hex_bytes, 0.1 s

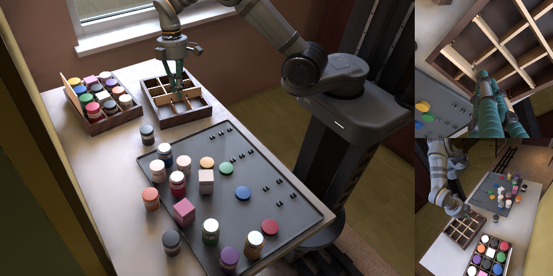R -92 701 905, 7 97 -23, -40 24 89, 11. Camera 779, 1 72 70, 100 -2 0

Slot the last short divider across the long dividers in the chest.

801804813800800800FFF
